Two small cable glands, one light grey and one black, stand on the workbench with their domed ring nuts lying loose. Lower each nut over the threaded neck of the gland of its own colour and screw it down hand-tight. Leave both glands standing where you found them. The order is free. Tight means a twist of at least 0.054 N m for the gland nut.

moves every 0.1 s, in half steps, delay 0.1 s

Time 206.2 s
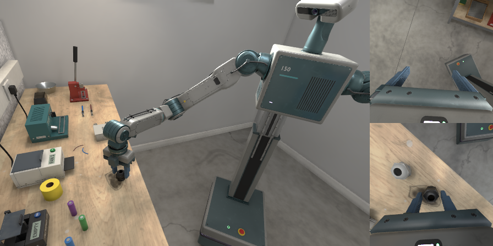C533 R450657384500600500599500483047e498615460 L697600333485597479434506575110e779517388

R501498502500442500500
hold
hold
R501498502498498501477
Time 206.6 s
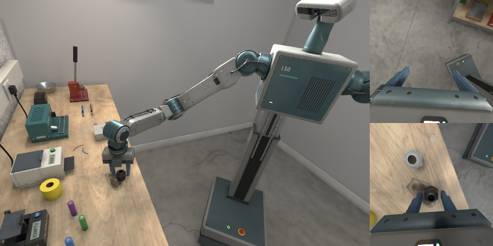C533 R450657384500600500600500509047e498615460 L697600333485597479434506575110e779517388

hold
R501498502500500500500
hold
hold
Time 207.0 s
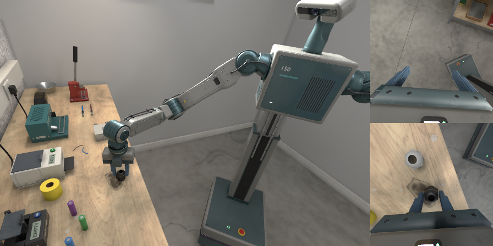C533 R450657384500600500600500509039e498615460 L697600333485597479434506575110e779517388

hold
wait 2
R501502504500516500500
R501506504500534500500
R501508504500568500500
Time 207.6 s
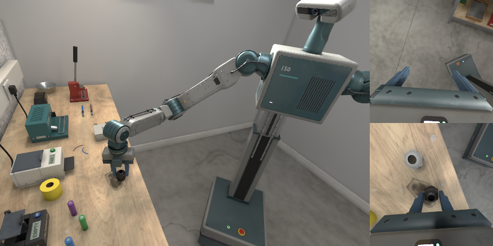C533 R450657384500600500600500506038e498615460 L697600333485597479434506575110e779517388

R501508502500596500500
R501508502500614500500
R501508502500620500500
R501508502500622500500
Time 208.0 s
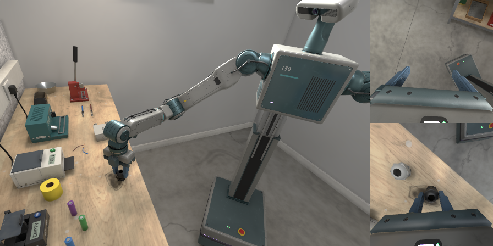C533 R450657384500600500590500456038e498615460 L697600333485596479434506575110e779517388

R501508502500622500500
R501508502500622500500
R501508502499622498500
R501508502499622498500
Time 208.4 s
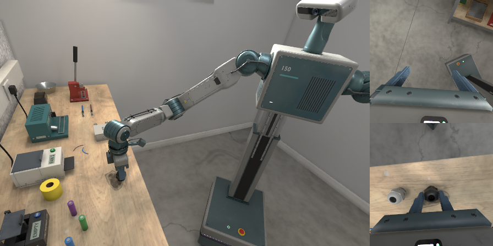C533 R450657384499600500535500406038e498615460 L697600333485596479434506575110e779517388

R501508502499624498500
R501508502500626500500
R501510502500626500500
R501512502499622498500
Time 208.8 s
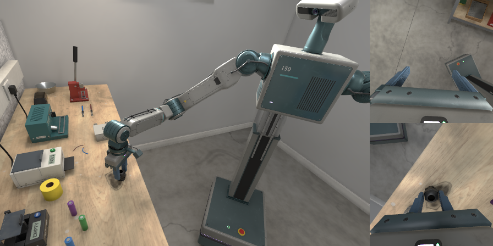C533 R450657384500600500460500409038e498615460 L697600333485596479434506575110e779517388

R501512502499614498500
R501514502500602500500
R501514502500590500500
R501514502499574498500
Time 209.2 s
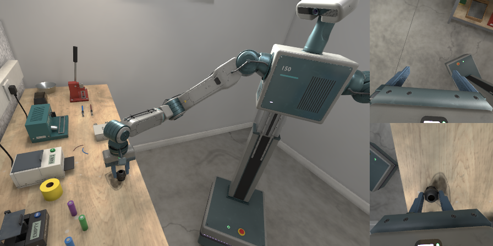C533 R450658384500600500409500458038e498615460 L698600333485596479434506575110e779517388

R501514502499558498500
R501514502500536500500
hold
hold
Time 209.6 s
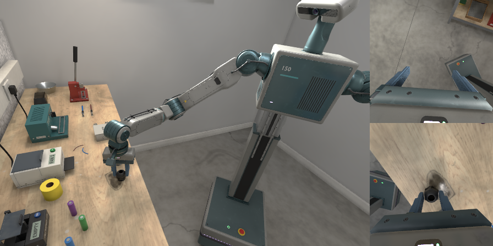C533 R451658384500600500400500494038e498615460 L698600333485596479434506575110e779517388

hold
R500506500
R501500502500500500510
R501498502500500500509
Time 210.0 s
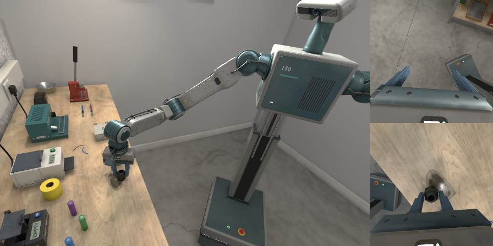C533 R451658384500600500400500497038e498615460 L697600333485596479434506575110e779517388

hold
hold
R501492502
R501464502501500502500
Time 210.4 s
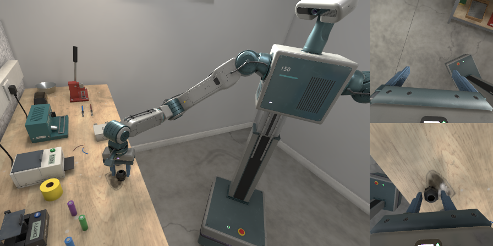C533 R450658384500600500400500496047e498615460 L697600333485597479434506575110e779517389

R501436502500496504500
R501424502495484517500
R502428506491472527533
R510436509487464535500
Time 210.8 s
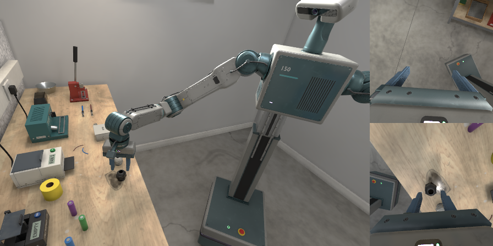C533 R450647384494600499401493491047e496612462 L697600333485597479434506575110e779517388

R516438513486460537500
R524444519489460540500
R532452524492460541500
R540462528494460541500
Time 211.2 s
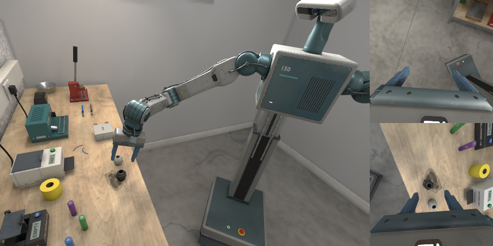C533 R453637386471595487410468469077e492607477 L697600333485597479434506575110e779517389

R548470531496462542500
R550478532499464543500
R551482534500466545500
R551482534502466546500
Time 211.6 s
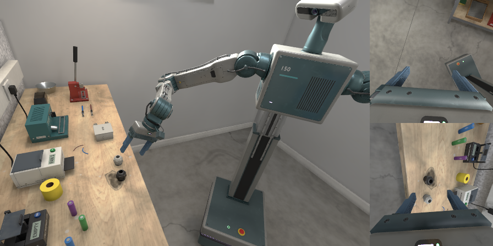C533 R462632392450584476432446450080e489595493 L697600333485597479434506575110e779517388

R551480534504466545500
R550482532503470544500
R545484528504474539500
R529488521503484525500
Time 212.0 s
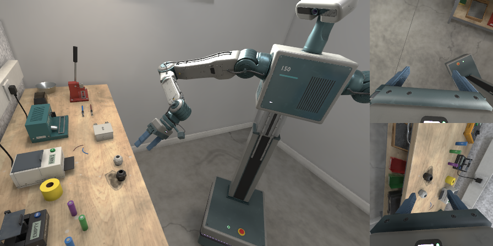C533 R471629397434567466462431438080e486582503 L697600333485597479434506575110e779517388

hold
hold
R501500502500500500500
hold
